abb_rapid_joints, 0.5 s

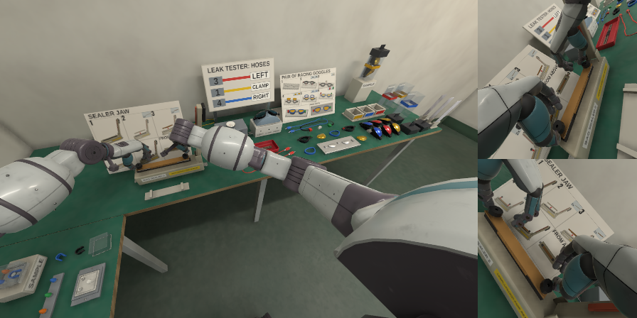R joints 63 27 -49 93 14 -74 35, 835 -111 108, 14 -18 -97, 98 15 12, 19, tips 21 47 149, 33 86 155, 9 86 154. L joints 84 37 -75 81 72 -40 -15, 856 87 108, 17 -3 -98, -59 80 -13, 44, tips 5 -22 152, 34 -86 155, 9 -87 155. Torso joints 492. Base. Camera 180 -37 706, 58 -34 -74, -50 -86 0
T_ROB_R: MoveAbsJ [63.5,26.8,-48.8,93.4,13.5,-73.6,34.9], vmax, fine, tool0;
T_ROB_R: g_MoveTo 19.1;
T_ROB_R: Set_thumb [20.5,46.7,149.1];
T_ROB_R: Set_index [33.2,86.0,154.7];
T_ROB_R: Set_middle [9.4,86.4,154.3];
T_ROB_L: MoveAbsJ [83.9,36.6,-75.0,81.1,72.4,-39.8,-15.0], vmax, fine, tool0;
T_ROB_L: g_MoveTo 43.7;
T_ROB_L: Set_thumb [4.7,-22.0,152.2];
T_ROB_L: Set_index [33.8,-85.8,154.9];
T_ROB_L: Set_middle [8.8,-86.5,155.0];
Set_torso [492.1];
Set_base [0.0,0.0,0.0];

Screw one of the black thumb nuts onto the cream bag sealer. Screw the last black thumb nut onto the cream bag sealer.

T_ROB_R: MoveAbsJ [62.0,27.0,-48.9,97.7,12.4,-76.8,36.4], vmax, fine, tool0;
T_ROB_R: g_MoveTo 43.0;
T_ROB_R: Set_thumb [23.0,23.5,154.1];
T_ROB_R: Set_middle [9.4,86.7,154.6];
T_ROB_L: MoveAbsJ [83.7,38.7,-74.1,82.5,73.2,-40.4,-14.8], vmax, fine, tool0;
T_ROB_L: g_MoveTo 22.1;
T_ROB_L: Set_thumb [38.0,-42.8,150.2];
T_ROB_L: Set_index [33.7,-85.6,154.9];
T_ROB_L: Set_middle [8.8,-87.3,155.0];
Set_base [-0.9,-0.5,-0.1];
